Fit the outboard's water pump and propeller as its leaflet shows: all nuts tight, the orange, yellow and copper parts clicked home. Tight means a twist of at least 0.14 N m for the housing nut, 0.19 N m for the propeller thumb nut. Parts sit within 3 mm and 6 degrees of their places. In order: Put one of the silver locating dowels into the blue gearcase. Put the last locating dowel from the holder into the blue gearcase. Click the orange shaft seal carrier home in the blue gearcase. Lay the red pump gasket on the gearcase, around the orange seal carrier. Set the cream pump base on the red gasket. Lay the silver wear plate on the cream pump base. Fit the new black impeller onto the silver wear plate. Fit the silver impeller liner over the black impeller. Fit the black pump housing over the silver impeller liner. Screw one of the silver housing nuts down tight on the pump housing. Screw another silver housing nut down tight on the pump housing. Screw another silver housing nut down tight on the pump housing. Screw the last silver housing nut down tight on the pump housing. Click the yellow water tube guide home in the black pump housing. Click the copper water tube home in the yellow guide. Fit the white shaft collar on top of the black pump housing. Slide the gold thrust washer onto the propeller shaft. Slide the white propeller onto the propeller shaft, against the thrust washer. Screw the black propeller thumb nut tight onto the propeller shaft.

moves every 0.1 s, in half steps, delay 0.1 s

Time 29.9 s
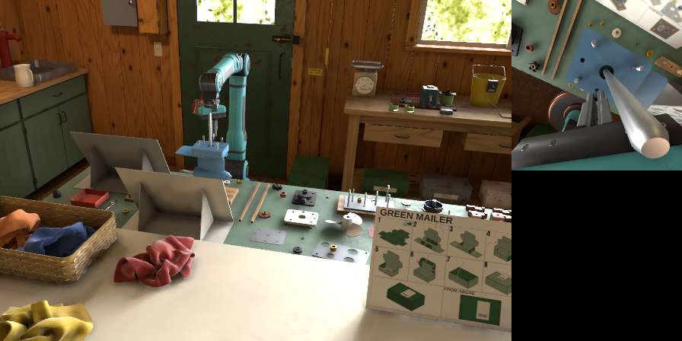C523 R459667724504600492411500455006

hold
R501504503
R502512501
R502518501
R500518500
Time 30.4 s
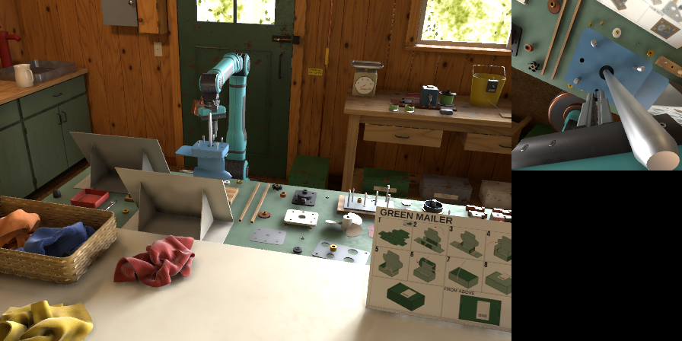C523 R460668724504600492411500455006

R499516502
R501514503501500498500
R502514501
R499510502
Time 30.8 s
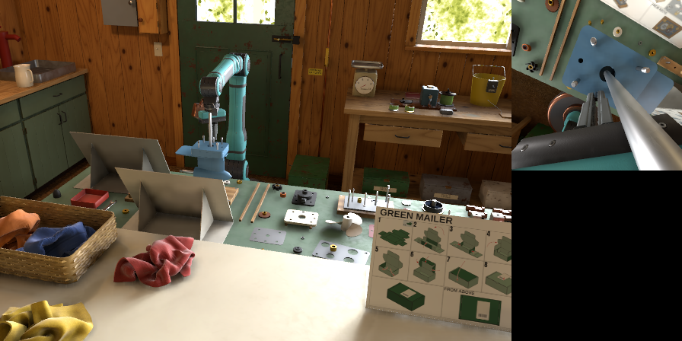C523 R460672724504600493411500455006

R499504502
hold
hold
R501502503499500502512
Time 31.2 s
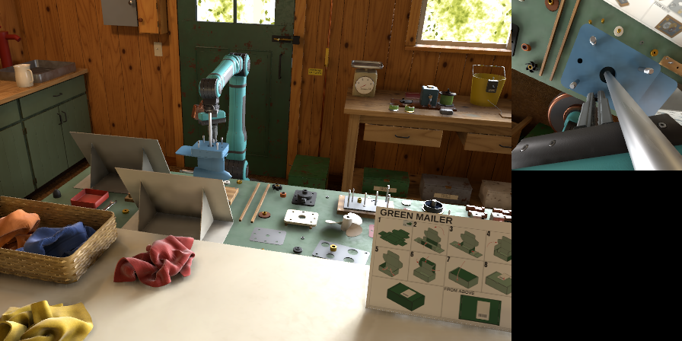C523 R460673724505600493411501454006

hold
hold
R499496502500500500500
R500492500
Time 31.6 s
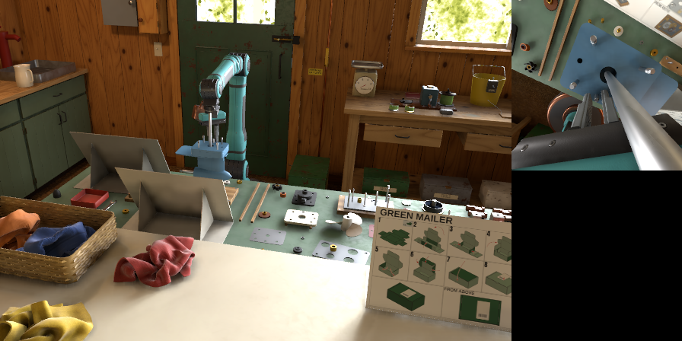C523 R460673724504600492411500454018

R500484500
R499468502
R497448503500498500500
R476442500501490498508
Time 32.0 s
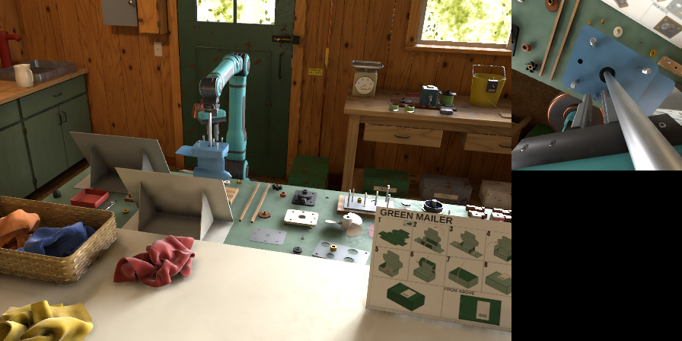C523 R459669724504600493411500454018

R442450492502478496500
R412468480502468496500
R395482470503464499500
R391494460505466504500
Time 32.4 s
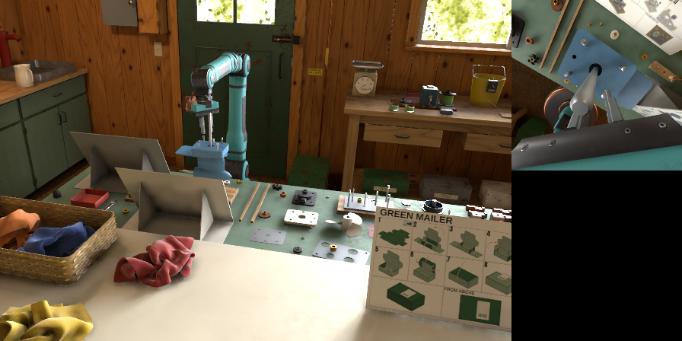C523 R448661721507600494419502442026

R394506448506470511500
R398518439507474519500
R403526432508476521500
R409536430509480524500
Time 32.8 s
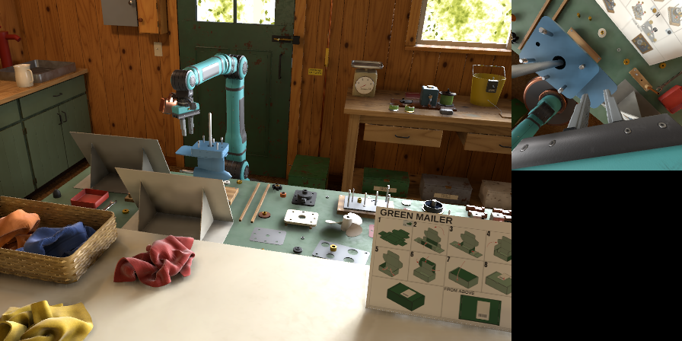C523 R428663712501600499432500427026

R413546430509482524500
R418560434509484524500
R422572443510484522500
R428584455509486519500
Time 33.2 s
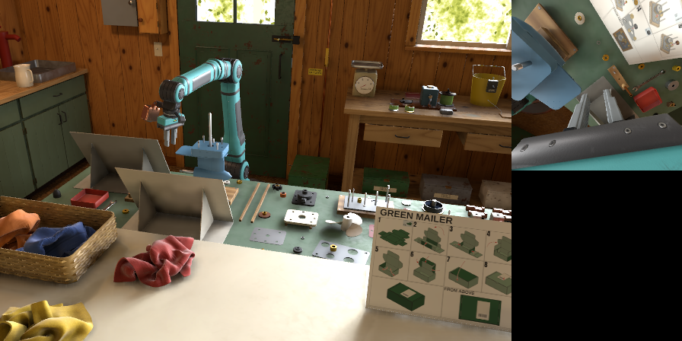C523 R412672699487599505441496419026

R436594467507488514500
R444602479507490510500
R452606489506490507500
R460606497505492504500
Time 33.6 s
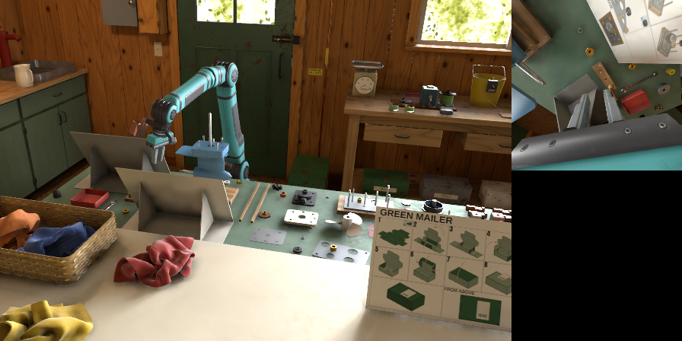C523 R399690693479597509448497415026

R468598503502494501500
R473588506503494499500
R479574508
R485562509503496499500
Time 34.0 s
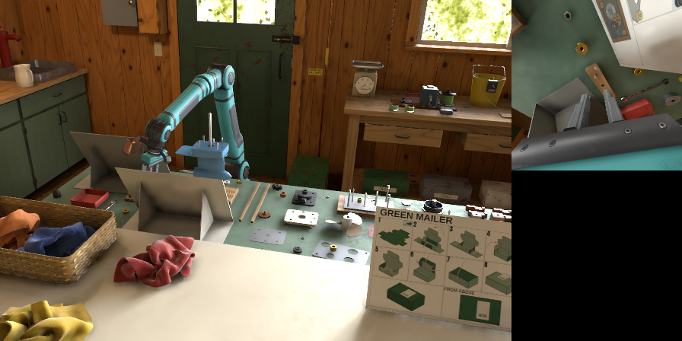C523 R393709693478597511452499412026

R488548508
R490536507
R494522504
R498510504
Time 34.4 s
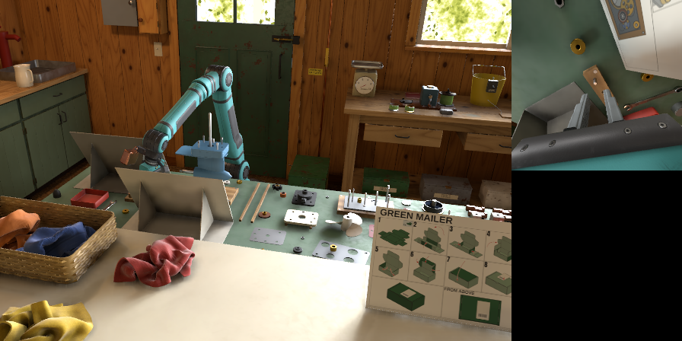C523 R391718694478597511453500412026

R501504503500498500500
hold
R502498501
hold
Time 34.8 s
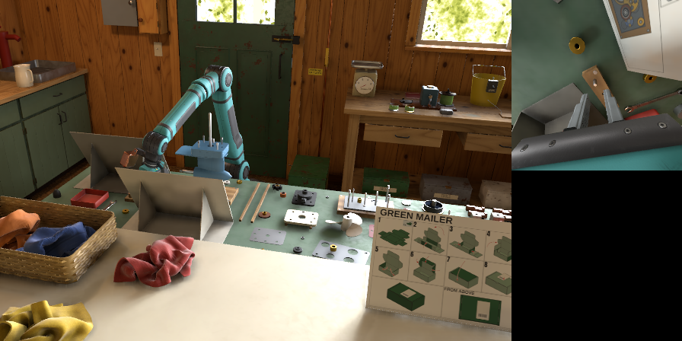C523 R390719695478597511454500411026

hold
hold
hold
R502496501
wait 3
R504504502
R504512502
R504524502500502500500
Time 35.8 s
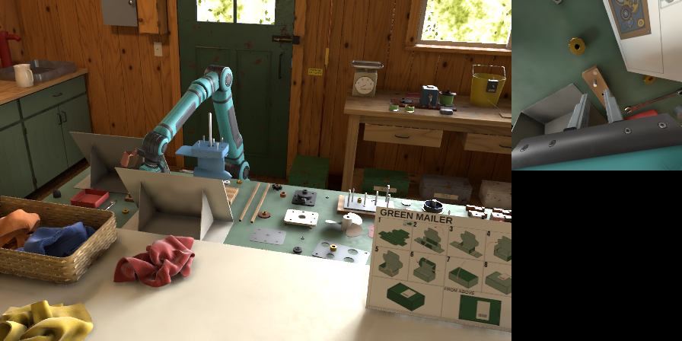C523 R391720694478597511454500411026

R504532502
R504534502
R502530501
R501524503
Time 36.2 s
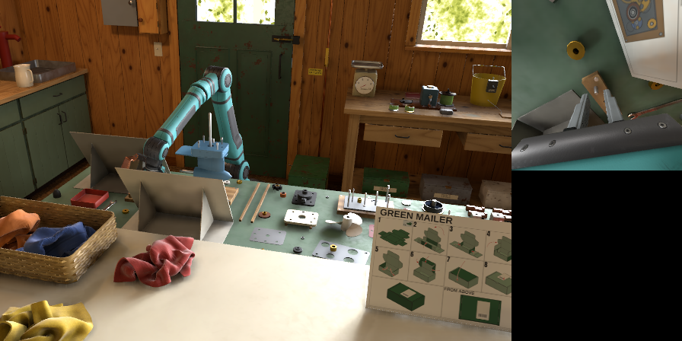C523 R391727694479597511453500412026

R501518503
R502508501
hold
R502498501
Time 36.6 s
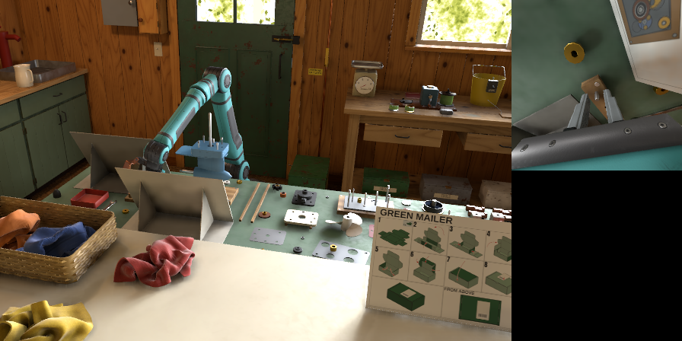C523 R391729694479597512453500412026

R502498501498500499474
hold
hold
hold
hold
